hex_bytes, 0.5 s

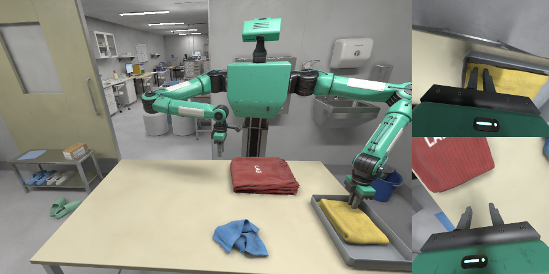R 60 478 846, 1 100 0, -27 0 -96, 41. L 634 648 634, 0 100 -3, -4 -3 -100, 12. Base. Camera 679, -2 42 91, 100 4 0

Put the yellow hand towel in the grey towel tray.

800800800800800800A127F883280881980B801BE2800800800
